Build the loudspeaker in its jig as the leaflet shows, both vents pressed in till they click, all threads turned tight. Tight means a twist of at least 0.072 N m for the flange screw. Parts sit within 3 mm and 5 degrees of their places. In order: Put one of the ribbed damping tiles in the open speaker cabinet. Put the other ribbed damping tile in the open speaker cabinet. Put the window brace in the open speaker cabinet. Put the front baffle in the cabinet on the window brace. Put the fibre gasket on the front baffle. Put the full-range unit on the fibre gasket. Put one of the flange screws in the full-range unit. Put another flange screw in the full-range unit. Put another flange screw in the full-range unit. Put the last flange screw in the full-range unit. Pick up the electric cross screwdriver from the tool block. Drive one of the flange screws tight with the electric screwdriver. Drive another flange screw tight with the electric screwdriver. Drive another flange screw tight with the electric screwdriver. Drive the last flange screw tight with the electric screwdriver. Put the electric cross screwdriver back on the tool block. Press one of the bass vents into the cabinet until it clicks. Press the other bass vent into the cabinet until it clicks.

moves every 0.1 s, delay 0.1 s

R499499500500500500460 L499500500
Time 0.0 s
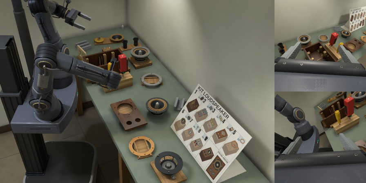C540 R455753592465544583591537518110e409687531 L426740704591538484482502402110e374680645

R501501498499502500460 L506501497500500501500
R503504495498506499460 L516503493500499502500
R506507490496511498460 L528506488500499503500
R508508486495514498460 L537508484501498504500
R510510485494516498460 L543510482501498505500
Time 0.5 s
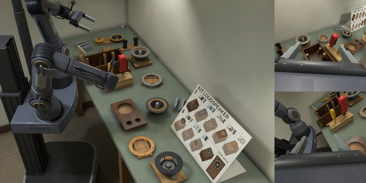C540 R458755588478549585593536503064e404686530 L438743700589543485483501401110e372681641

R511511484494517498464 L545511481501497506500e498503489
R510510484493517498500 L543512480501497506500e500502492
R510510483493517498500 L543512478501497506500e501501496
R510510484494517498500 L542513476501497507500e502500500
R510511484494517498500 L541514475500497508500e505499503
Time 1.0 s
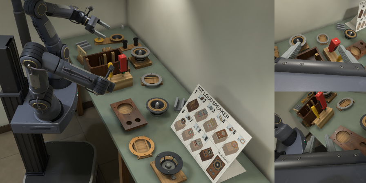C540 R464761580506559581590532470028e395684529 L461749688584553490488501401110e372682638

R511510483493517497500 L539515472500496508500e508498503
R511510482493517497500 L536517469501496509460e513498500
R510510482493517498500 L529519466501496510460e517501490
R509511482493518498500 L522520464500496511460e520505477
R509510481493518498500 L515518467500496510500
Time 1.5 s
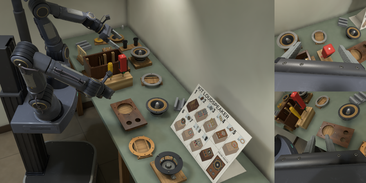C540 R470767570533567567576522440028e386684528 L479759671574568496494500400094e380682634

R509509482494517498500 L507514474500497507460
R510509482494517497500 L502509484500498505460
R509510482493517498500 L500503494500499502460
R508510482493517498500 L499500500499500500460
R509509482493517498500 L499500501499500500462
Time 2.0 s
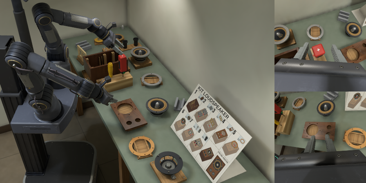C540 R475772561551572547557513419028e382684528 L481763664568573499498501400059e383685625

R508509482493517498500
R507509481494516498500
R506508484495514498500
R504506488496511499500
R503502494497506499500
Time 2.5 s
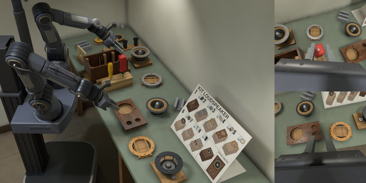C540 R479777551564573522531501405028e382684528 L481764664568573499498500400028e383685626

hold
R499500500500501500500
hold
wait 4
L498499501
R498499501
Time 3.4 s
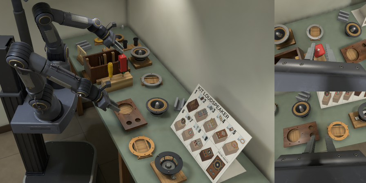C540 R480778551565573520528500404028e383684528 L481764664568573499498500400028e383685626

L498499501
hold
hold
hold
B500499503
B500496512
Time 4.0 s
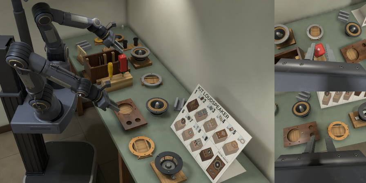C540 R479777551565573520529500404028e383684528 L481763664568573499498500400028e383685626

R499499500 B501493524
B501490535
B502486546
B502483556
B503480563
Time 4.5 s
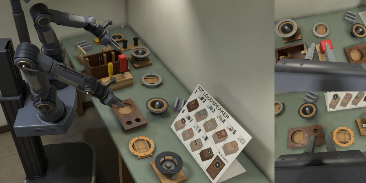C540 R487777561562573529542500409028e394684525 L472763674568573508513500401028e381685621

B503479570
B503477577
B503477578
B504476580
B504476579
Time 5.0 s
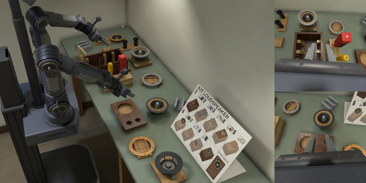C540 R497777581553573543563500422028e413684523 L455763686564573525537500407028e380685615

B503477577
B503478572
B503480565
B503482559
B502485551
